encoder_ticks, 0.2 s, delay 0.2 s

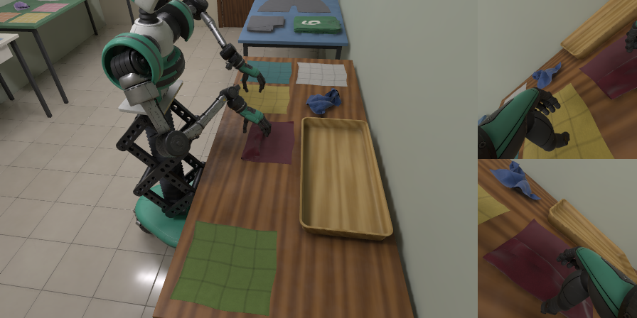R joints 28 20 -60 110 -4 -84 62, 424 5 821, 4 0 -100, 100 1 4, 86, tips 15 -4 125, 21 98 125, 4 97 125, -13 97 122, -27 97 106. L joints 18 88 -48 138 18 -52 78, 377 269 877, 9 0 -100, -100 -2 -9, 50, tips 15 -14 124, 21 -79 125, 4 -79 125, -12 -80 122, -28 -82 109. Torso joints 294. Base. Camera 566 -1150 1680, -14 74 -66, 99 16 -3
2361,2280,1371,3302,2004,1090,2749,86,15,-4,125,21,98,125,4,97,125,-13,97,122,-27,97,106,2258,3050,1501,3621,2253,1454,2934,50,15,-14,124,21,-79,125,4,-79,125,-12,-80,122,-28,-82,109,294,0,0,2048

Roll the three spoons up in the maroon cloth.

2350,2279,1364,3277,1991,1119,2758,86,15,-4,125,21,98,125,4,98,125,-13,97,122,-28,98,105,2258,3050,1501,3621,2253,1455,2934,50,15,-14,124,21,-79,125,4,-79,125,-12,-80,122,-28,-82,109,294,0,0,2048
